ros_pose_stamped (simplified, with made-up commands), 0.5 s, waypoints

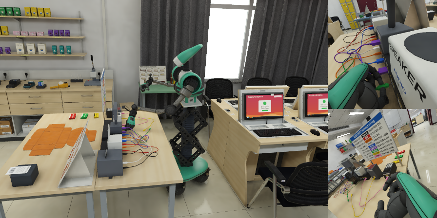R 398 -290 217, -13 90 -41, 99 14 0, 15, tips 17 26 106, 17 68 108, 6 43 74, -10 40 66, -22 39 60. L 617 292 22, 45 5 -89, 12 -99 0, 0, tips 18 -35 106, 19 -56 108, 6 -45 63, -10 -43 55, -22 -42 51. Base. Camera 576 2200 934, -14 -93 -35, -99 14 3
right_pose: {position: {x: 0.3985, y: -0.2900, z: 0.2169}, orientation: {x: -0.550, y: -0.634, z: -0.356, w: 0.411}}
right_gripper: {position: 0.0146}
right_thumb: {thumb_x: 0.0167, thumb_y: 0.0262, thumb_z: 0.1061}
right_index: {index_x: 0.0170, index_y: 0.0684, index_z: 0.1079}
right_middle: {middle_x: 0.0064, middle_y: 0.0431, middle_z: 0.0744}
right_ring: {ring_x: -0.0102, ring_y: 0.0402, ring_z: 0.0661}
right_little: {little_x: -0.0216, little_y: 0.0387, little_z: 0.0597}
left_pose: {position: {x: 0.6165, y: 0.2918, z: 0.0216}, orientation: {x: -0.970, y: -0.057, z: -0.234, w: 0.014}}
left_gripper: {position: 0.0004}
left_thumb: {thumb_x: 0.0179, thumb_y: -0.0352, thumb_z: 0.1055}
left_index: {index_x: 0.0186, index_y: -0.0560, index_z: 0.1077}
left_middle: {middle_x: 0.0061, middle_y: -0.0452, middle_z: 0.0629}
left_ring: {ring_x: -0.0098, ring_y: -0.0432, ring_z: 0.0554}
left_little: {little_x: -0.0219, little_y: -0.0419, little_z: 0.0508}
base: {forward: 0.0000, left: 0.0000, turn_left: 0.000}

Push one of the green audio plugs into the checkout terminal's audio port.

right_pose: {position: {x: 0.3988, y: -0.2899, z: 0.2167}, orientation: {x: -0.550, y: -0.634, z: -0.355, w: 0.411}}
right_index: {index_x: 0.0164, index_y: 0.0683, index_z: 0.1086}
right_middle: {middle_x: 0.0064, middle_y: 0.0432, middle_z: 0.0741}
right_ring: {ring_x: -0.0102, ring_y: 0.0401, ring_z: 0.0660}
right_little: {little_x: -0.0212, little_y: 0.0392, little_z: 0.0593}
left_pose: {position: {x: 0.6221, y: 0.2924, z: 0.0215}, orientation: {x: -0.970, y: -0.066, z: -0.234, w: 0.016}}
left_gripper: {position: 0.0000}
left_thumb: {thumb_x: 0.0214, thumb_y: -0.0613, thumb_z: 0.0877}
left_index: {index_x: 0.0245, index_y: -0.0319, index_z: 0.0869}
left_middle: {middle_x: 0.0061, middle_y: -0.0452, middle_z: 0.0630}
left_ring: {ring_x: -0.0098, ring_y: -0.0432, ring_z: 0.0564}
left_little: {little_x: -0.0221, little_y: -0.0419, little_z: 0.0512}
base: {forward: 0.0001, left: 0.0000, turn_left: 0.000}
